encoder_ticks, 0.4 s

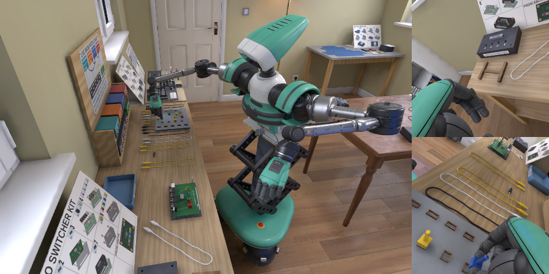R joints 66 82 -67 66 128 -83 -91, 426 -514 55, -12 4 -99, 33 94 0, 3, tips 15 34 124, 16 60 125, 6 44 69, -10 40 61, -21 40 55. L joints 68 112 -54 131 72 -61 54, 421 430 203, 1 0 -100, -92 -39 -1, 22, tips 15 -28 124, 24 -65 125, 7 -65 125, -10 -40 66, -21 -39 59. Torso joints 189. Base. Camera 881 843 805, -42 -73 -54, -87 49 1
2797,2976,1286,2800,3502,1099,1010,3,15,34,124,16,60,125,6,44,69,-10,40,61,-21,40,55,2824,3321,1432,3538,2871,1355,2667,22,15,-28,124,24,-65,125,7,-65,125,-10,-40,66,-21,-39,59,189,0,0,2048

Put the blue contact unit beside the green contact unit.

2803,2980,1291,2805,3500,1090,1018,0,16,48,120,18,47,120,6,44,66,-10,41,57,-21,41,53,2824,3321,1432,3538,2872,1356,2666,22,15,-28,124,24,-65,125,7,-65,125,-10,-40,66,-21,-39,59,189,0,0,2048
